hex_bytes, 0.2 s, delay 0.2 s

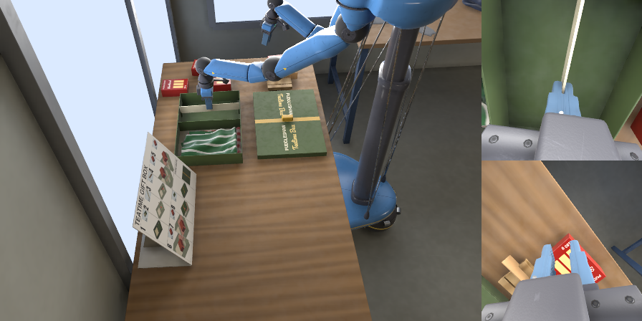R 75 1255 1926, -18 98 10, 45 0 89, 24. L -203 1336 1535, 1 100 0, -2 0 100, 2. Base. Camera 1397, -3 75 67, 100 4 0

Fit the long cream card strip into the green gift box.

800800800800800800BE380380988B800800800FFF800800800
